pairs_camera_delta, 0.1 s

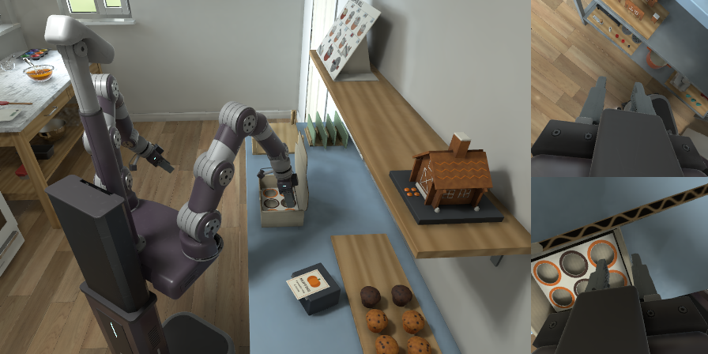R 97 93 1384, 24 81 54, -9 57 -82, 34. L -419 -44 1549, 48 48 74, 55 49 -68, 38. Base. Camera 997, 0 -82 -58

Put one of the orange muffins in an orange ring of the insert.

R: position x=+2 y=+29 z=-47 rotation rx=-1.6 ry=+5.9 rz=+3.0 | L: position x=+0 y=+0 z=+0 rotation rx=+0.1 ry=+0.0 rz=+0.0 | base forward=+0 left=+0 turn_left=+0.0
